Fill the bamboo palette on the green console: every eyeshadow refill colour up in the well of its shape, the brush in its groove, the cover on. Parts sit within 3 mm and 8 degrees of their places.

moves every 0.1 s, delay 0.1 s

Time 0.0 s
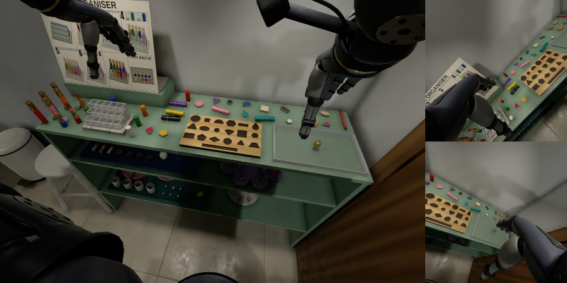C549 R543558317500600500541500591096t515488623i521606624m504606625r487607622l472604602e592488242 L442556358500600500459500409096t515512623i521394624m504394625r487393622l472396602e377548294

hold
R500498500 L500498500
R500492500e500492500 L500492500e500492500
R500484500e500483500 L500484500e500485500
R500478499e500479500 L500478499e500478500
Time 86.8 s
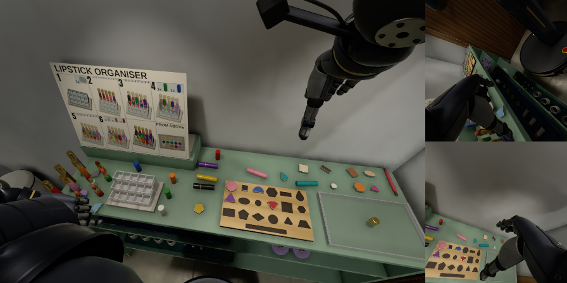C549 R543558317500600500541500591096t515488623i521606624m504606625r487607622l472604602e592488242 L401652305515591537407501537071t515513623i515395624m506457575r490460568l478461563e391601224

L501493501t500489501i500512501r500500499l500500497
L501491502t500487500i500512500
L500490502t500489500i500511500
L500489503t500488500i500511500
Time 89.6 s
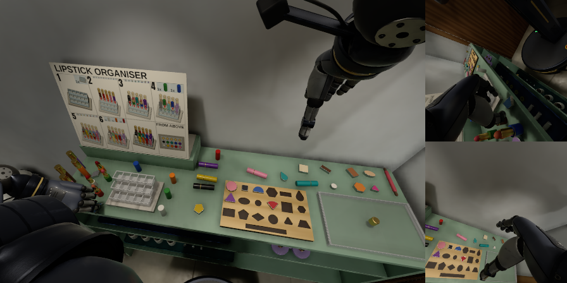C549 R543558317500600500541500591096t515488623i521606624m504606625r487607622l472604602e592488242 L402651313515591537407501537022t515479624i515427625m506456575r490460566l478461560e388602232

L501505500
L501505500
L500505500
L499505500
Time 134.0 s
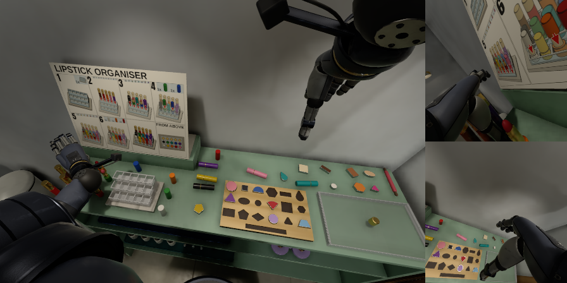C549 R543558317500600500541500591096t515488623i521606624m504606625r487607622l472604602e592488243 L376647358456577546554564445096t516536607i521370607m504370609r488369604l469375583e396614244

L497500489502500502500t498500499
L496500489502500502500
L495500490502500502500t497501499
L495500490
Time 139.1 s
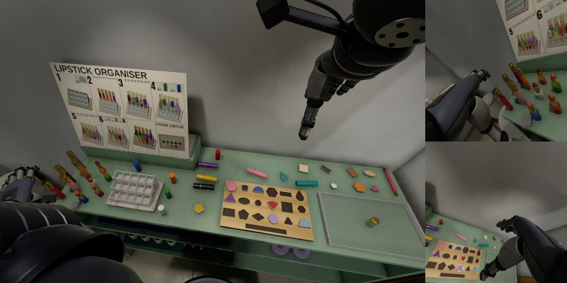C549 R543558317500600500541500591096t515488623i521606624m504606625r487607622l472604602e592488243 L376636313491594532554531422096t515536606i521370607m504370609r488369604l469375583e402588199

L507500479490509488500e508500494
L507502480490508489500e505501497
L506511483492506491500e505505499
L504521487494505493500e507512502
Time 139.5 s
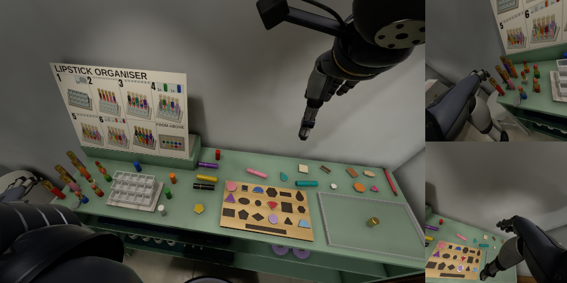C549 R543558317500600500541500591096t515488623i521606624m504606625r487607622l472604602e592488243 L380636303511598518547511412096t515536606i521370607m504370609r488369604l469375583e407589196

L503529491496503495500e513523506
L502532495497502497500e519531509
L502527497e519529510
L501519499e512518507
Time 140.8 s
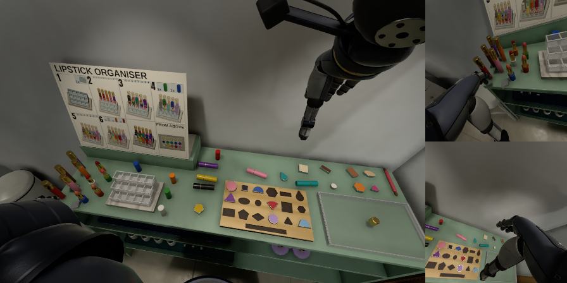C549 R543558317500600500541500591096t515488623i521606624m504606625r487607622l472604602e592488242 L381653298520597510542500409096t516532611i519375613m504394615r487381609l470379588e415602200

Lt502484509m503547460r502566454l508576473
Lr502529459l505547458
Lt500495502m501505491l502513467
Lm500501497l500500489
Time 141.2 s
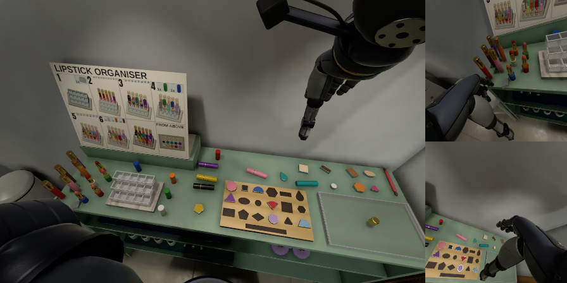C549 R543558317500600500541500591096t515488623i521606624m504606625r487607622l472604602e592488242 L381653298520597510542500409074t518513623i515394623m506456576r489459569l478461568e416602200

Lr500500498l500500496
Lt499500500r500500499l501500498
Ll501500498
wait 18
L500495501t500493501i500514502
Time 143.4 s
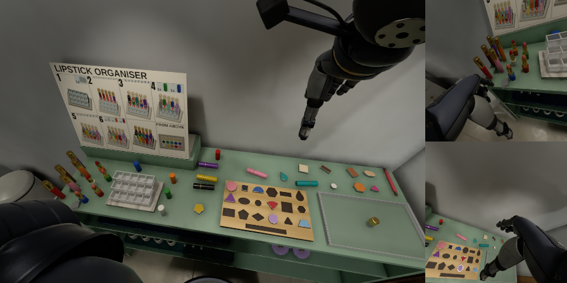C549 R543558317500600500541500591096t515488623i521606624m504606625r487607622l472604602e592488242 L381653298520597510542500409072t515512623i515394623m506457574r490459566l479461560e416602200

L500489501t500488501i500519502
L500487501t500486501
L501486503t499487500i500512500
L501482506t499487500i500512500
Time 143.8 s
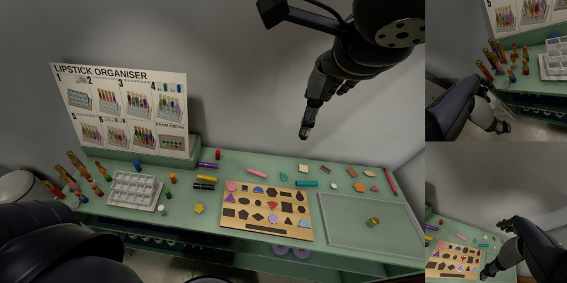C549 R543558317500600500541500591096t515488623i521606624m504606625r487607622l472604602e592488242 L381649298520597509542500409052t516501624i515411625m506457574r490459566l479461560e414601199

L501479509t500487500i500512500
L502478512t500488500i500512500e493505510
L502480514t500489500i500505500e495513515
L503482518t500491500i500505500e491511517
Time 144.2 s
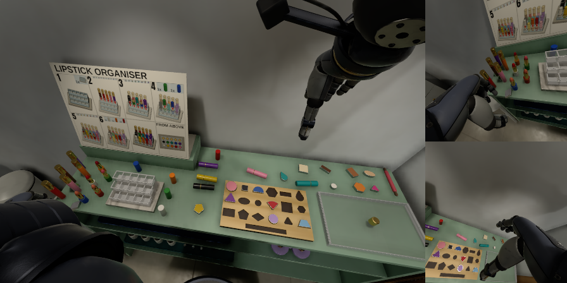C549 R543558317500600500541500591096t515488623i521606624m504606625r487607622l472604602e592488243 L382641302520597510542500409030t515486624i515425625m506457574r490459566l479461560e411601201

L503485521t500501500i500504500r500500499l500500499
L503490519t501498500i501509499m500500497r500500497l500500497
L503495516t501500500i500501500m500500501r500501500l500500499e485497511
L502499513t500494499i500503499m500499500r501500500e488496508
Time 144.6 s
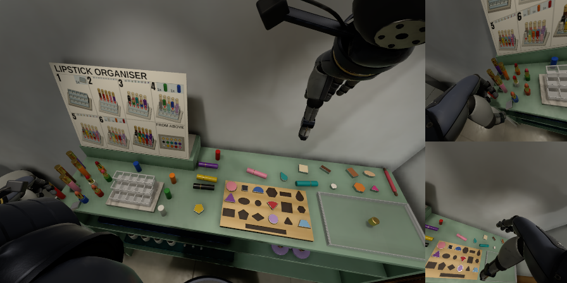C549 R543558317500600500541500591096t515488623i521606624m504606625r487607622l472604602e592488242 L383634310520597510542500409022t515481624i515431625m506457573r490459565l478461559e406604209

L501503510t500497500i499497500m500500502r500500502l500500501e493500507
L502505507i500502500r500499500
L501506503t500496499i500505499m500500497r500500498l501500498
L500507501m500500497r500500497
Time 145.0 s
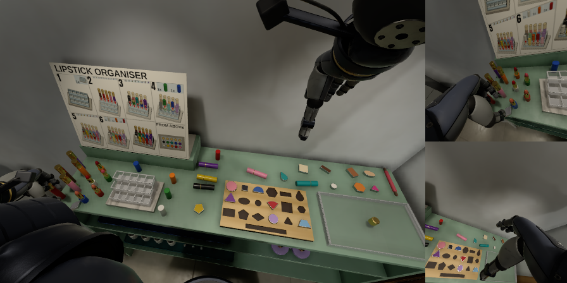C549 R543558317500600500541500591096t515488623i521606624m504606625r487607622l472604602e592488243 L384635315520597509542500409018t515477624i515432625m506457574r490460566l478461559e402604212

L500508500t499500500i500497500m500500501r500500501l501500501
L500507500t500502501m500500502l500500502
L500507500m500500502r500500502
L500507500m500500501
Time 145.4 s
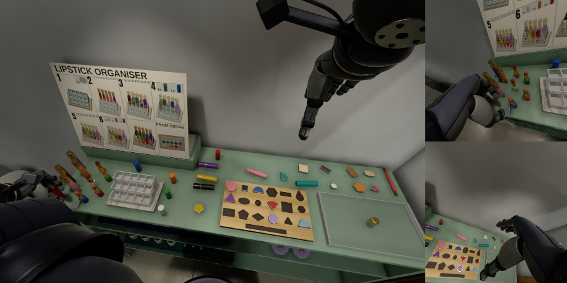C549 R543558317500600500541500591096t515488623i521606624m504606625r487607622l472604602e592488243 L384638316520597510542500409016t515475624i516432625m506457573r490460565l479461559e403605212

L500507500
L500507500
L500507499
L500507499
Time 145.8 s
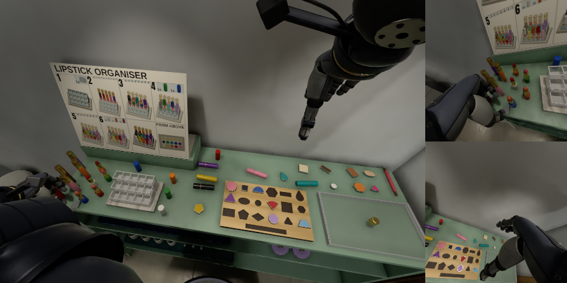C549 R543558317500600500541500591096t515488623i521606624m504606625r487607622l472604602e592488242 L384641316520597510542500409017t515476624i516431625m506457574r490460566l479461559e404606212

L500507500
L500507500
L500507500
L500507500
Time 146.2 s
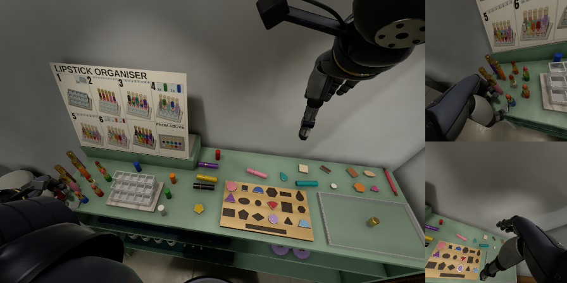C549 R543558317500600500541500591096t515488623i521606624m504606625r487607622l472604602e592488242 L384645315520597510542500409017t515476624i516431625m506457574r490460566l479461559e405607212

L500506500
L501506500
L501507500
L500507500
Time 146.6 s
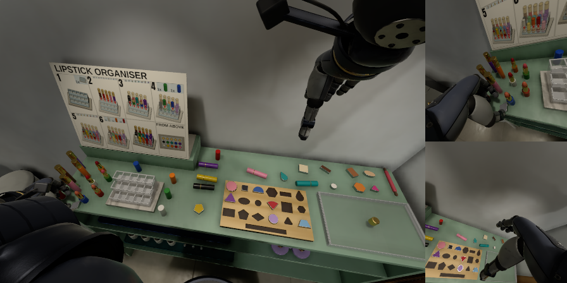C549 R543558317500600500541500591096t515488623i521606624m504606625r487607622l472604602e592488243 L384647316520597510542500409017t515476624i516431625m506457574r490460566l479461559e406608212

L500507500
L500507500
L500507500
L500507500
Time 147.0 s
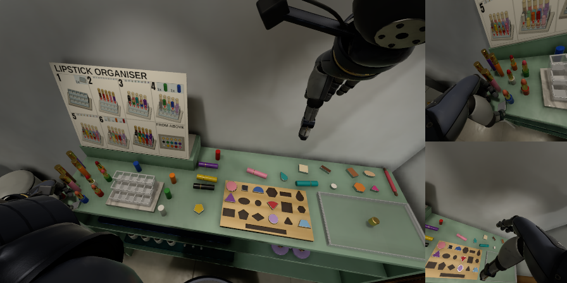C549 R543558317500600500541500591096t515488623i521606624m504606625r487607622l472604602e592488243 L384651316520597510542500409017t515476624i516431625m506457574r490460566l479461559e407609212

L500506500
L500506500
L500506500
hold
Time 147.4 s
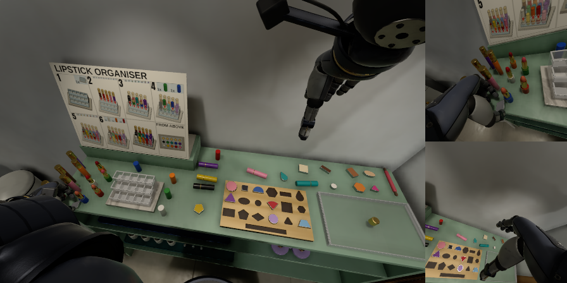C549 R543558317500600500541500591096t515488623i521606624m504606625r487607622l472604602e592488243 L384654316520597509542500409017t515476624i516431625m506457574r490460566l479461559e408610213

hold
hold
L499506499500501500500
L498512499
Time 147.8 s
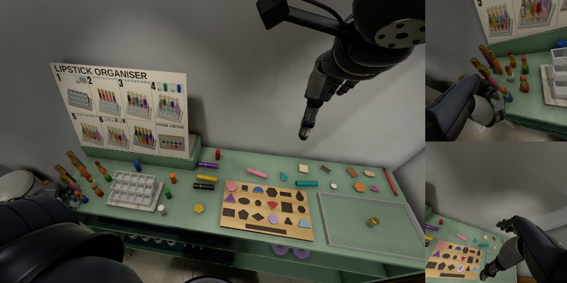C549 R543558317500600500541500591096t515488623i521606624m504606625r487607622l472604602e592488243 L384655316520597510542500409017t515476624i516431625m506457574r490460566l479461559e409610213

L499509500
L500503500
hold
hold
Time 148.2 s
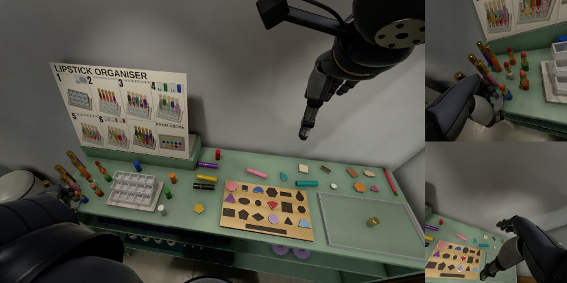C549 R543558317500600500541500591096t515488623i521606624m504606625r487607622l472604602e592488242 L384658315520597509541500409017t515476624i516431625m506457574r490460566l479461559e409610213

Lt500495500i500502500
Li500503500
Lt500495500
Lt500496500i500503500
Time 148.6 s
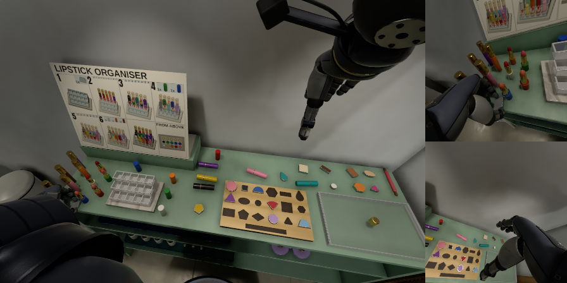C549 R543558317500600500541500591096t515488623i521606624m504606625r487607622l472604602e592488243 L384658315520597509542500409012t515472624i516432625m506457574r490460566l479461559e409610213

Lt500496500i500503500
Lt500496500
Lt499500500i499501500
Lt500497499i500503499m500500499
Lt500494498i500505499m500500497r500500497l500500497
Li501505499l501500497
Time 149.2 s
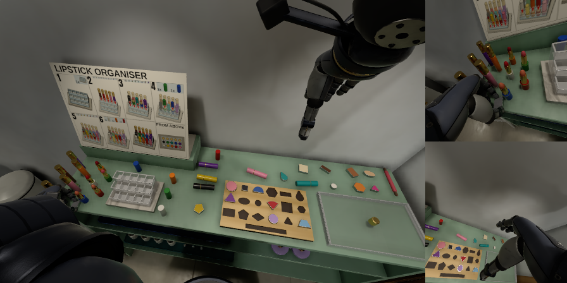C549 R543558317500600500541500591096t515488623i521606624m504606625r487607622l472604602e592488243 L384658315520597509542500409009t515469625i515434625m506457574r490460566l479461559e409610213

Li501506499m500500497r500500497
Lm500500497r500500497l501499498
Lm500500497r500500497l500500498
Lm500500497l500500498
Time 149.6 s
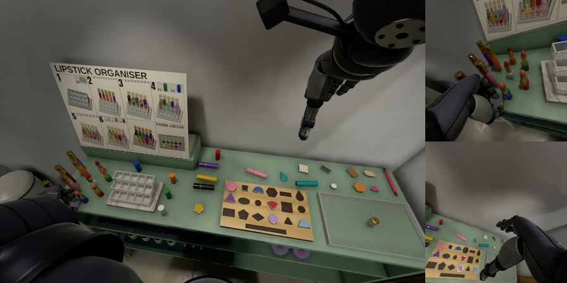C549 R543558317500600500541500591096t515488623i521606624m504606625r487607622l472604602e592488243 L384658315520597509542500409007t515468624i516435625m507457570r490460562l479461556e409610213

Lm500500497r500499498l500499498
L500499500
L500493500
L500486500m500499499r499499498
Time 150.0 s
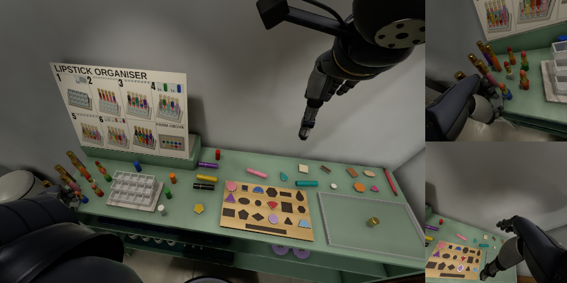C549 R543558317500600500541500591096t515488623i521606624m504606625r487607622l472604602e592488243 L384658315520597509542500409007t515468624i516435625m507457567r490459560l479460554e409610213

L500482500
L500482500
L500481500
L500481500
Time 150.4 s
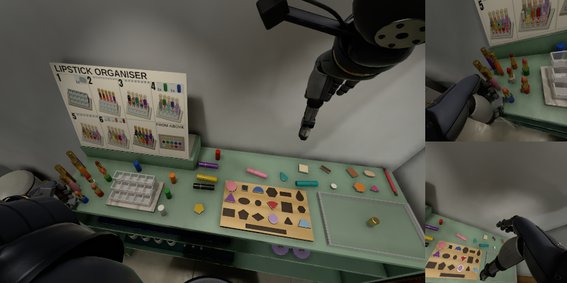C549 R543558317500600500541500591096t515488623i521606624m504606625r487607622l472604602e592488243 L383651315520597509542500409008t515468624i516435625m507456566r490458558l479459553e407608212

L500480501
L500478500
L501471500500501500500e498502505
L504467501500502500500e498505508
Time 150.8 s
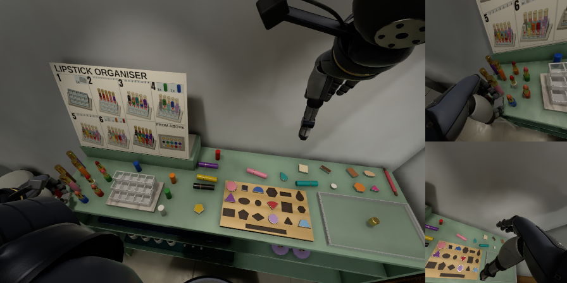C549 R543558317500600500541500591096t515488623i521606624m504606625r487607622l472604602e592488242 L384642315520597509542500409008t515468624i516435625m507456566r490458558l479459553e404605212

L517477505500508499500e494500507
L531490509500515500500
L539498512500519500500
L542499512500519500500
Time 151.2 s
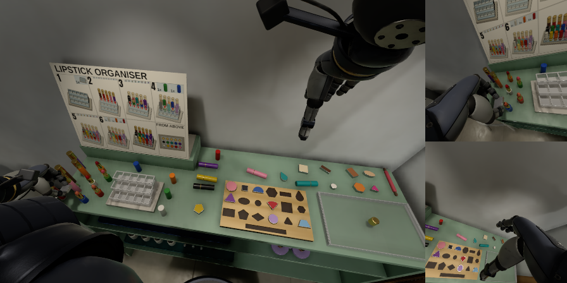C549 R543558317500600500541500591096t515488623i521606624m504606625r487607622l472604602e592488243 L391632317521597507530500405008t515468624i516435625m507456566r490458558l479459553e402606215

L544500512500519500500
L546500512500519499500
L549500512500519499500
L551501511500518500500
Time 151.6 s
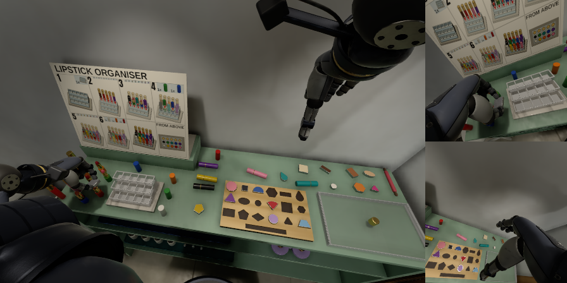C549 R543559317500600500541500591096t515488623i521606624m504606625r487607622l472604602e592488243 L410632323522597500501500400008t515468624i516435625m507456566r490458558l479459553e397606221

L553501510500517500500
L554500509500517499500
L554501507500516499500
L554502505500514499500e491502536
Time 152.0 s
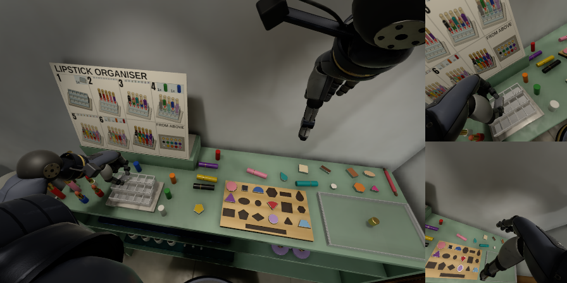C549 R543559317500600500541500591096t515488623i521606624m504606625r487607622l472604602e592488243 L434633327521597494474500403008t515468624i516435625m507456566r490458558l479459553e393608234

L554502503500513500500
L554502500501512500500
L554503498501511499500
L554503496500510499500
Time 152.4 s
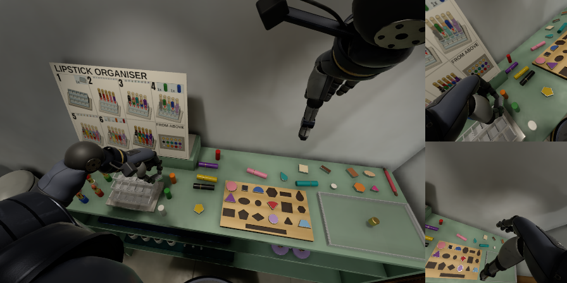C549 R543558317500600500541500591096t515488623i521606624m504606625r487607622l472604602e592488242 L458634328519598490455500411008t515468624i516435625m507456566r490458558l479459553e391610251

L554503494500508499500
L554504491500507499500e529522529
L554505489500506499500e536525524
L553505487500506500500e539524519
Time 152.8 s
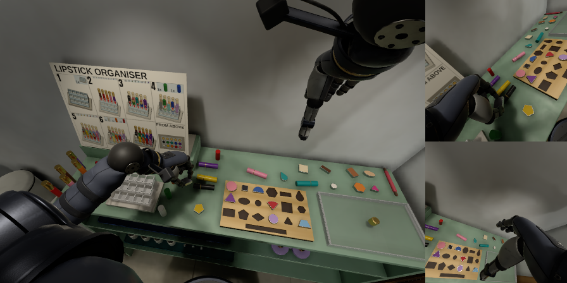C549 R543558317500600500541500591096t515488623i521606624m504606625r487607622l472604602e592488242 L481636325518597487443500418008t515468624i516435625m507456566r490458558l479459553e399618266

L552506485500505500500
L551507483500503499500
L550508481500502499500
L550509480500502500500
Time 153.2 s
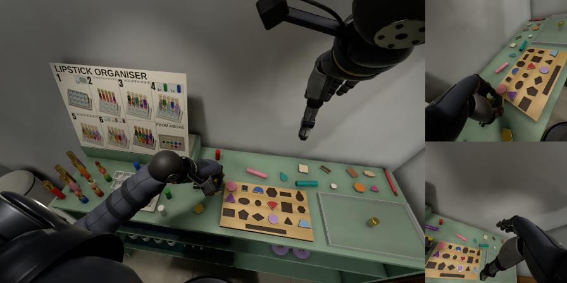C549 R543558317500600500541500591096t515488623i521606624m504606625r487607622l472604602e592488242 L504639319518597486438500422008t515468624i516435625m507456566r490458558l479459553e417628272

L549511480t501495499l500500499
L547514480501501499500
L542518481
L535521484e521504495
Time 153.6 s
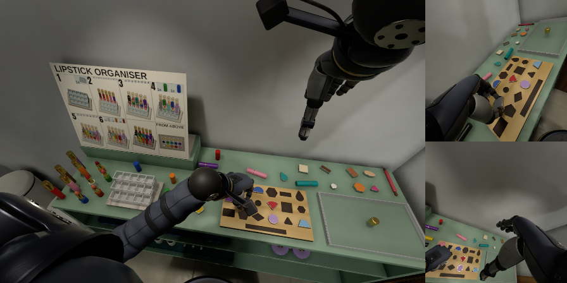C549 R543559317500600500541500591096t515488623i521606624m504606625r487607622l472604602e592488242 L526644310517597486436500423008t515468624i516435625m507456566r490458558l478459553e435634271

L520521491500500500500e508502499
L506518497
L499511500
hold
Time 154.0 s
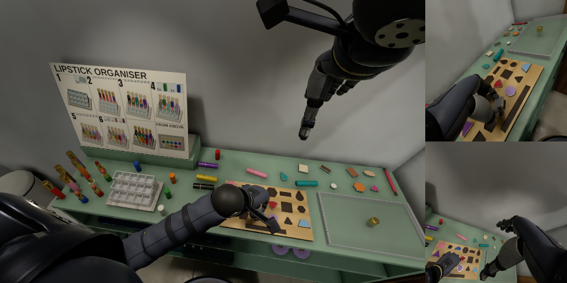C549 R543558317500600500541500591096t515488623i521606624m504606625r487607622l472604602e592488242 L536652306517598486436500424008t515468624i516435625m507456566r490458558l478459552e441635269

hold
hold
L500501500498501498500
L499502500496503497500
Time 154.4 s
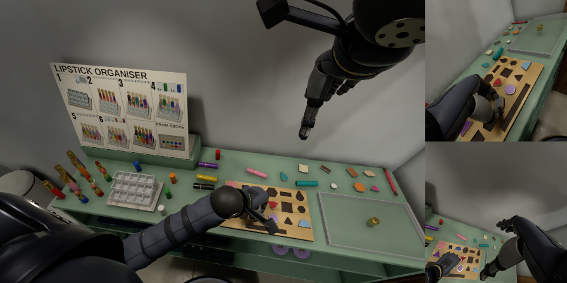C549 R543558317500600500541500591096t515488623i521606624m504606625r487607622l472604602e592488243 L536653306517597486436500424008t515468624i516435625m507456566r490458558l478459552e440635269

L499503500497502498500
L500502500
L500502500
hold
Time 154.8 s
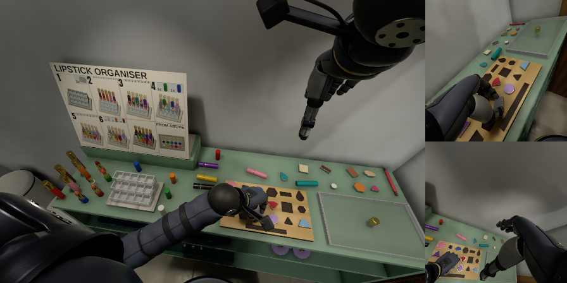C549 R543558317500600500541500591096t515488623i521606624m504606625r487607622l472604602e592488242 L536654306520596482434499425008t515468624i516435625m507456566r490458558l478459552e439634269

hold
hold
Lt501496499i500504499
Lt500499500i500501500
Lt500501500i500499500
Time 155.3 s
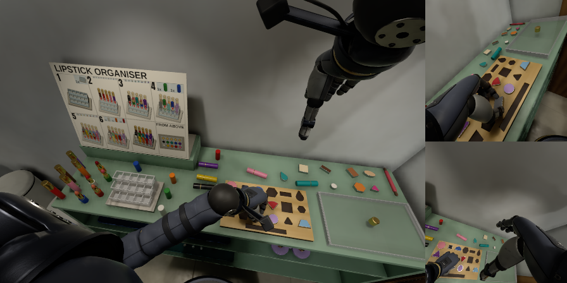C549 R543558317500600500541500591096t515488623i521606624m504606625r487607622l472604602e592488242 L536655306520596482434499425008t516468624i516435625m507456566r490458558l478459552e438634269

Lt500502500i501498500
Lt500503500i500497500
Lt500503500
Li500499500
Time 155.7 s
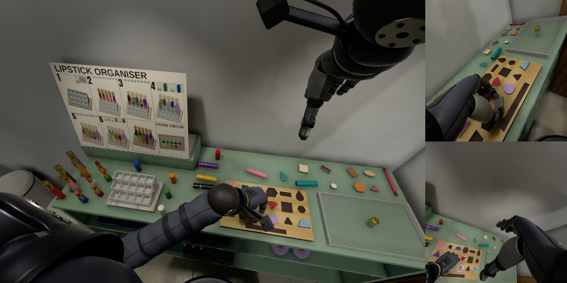C549 R543558317500600500541500591096t515488623i521606624m504606625r487607622l472604602e592488242 L535655306520596482434499425011t516470624i516433625m507456566r490458558l478459552e438634269

Li500501500
Li500501500
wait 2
L497493500
L491487502501499500500
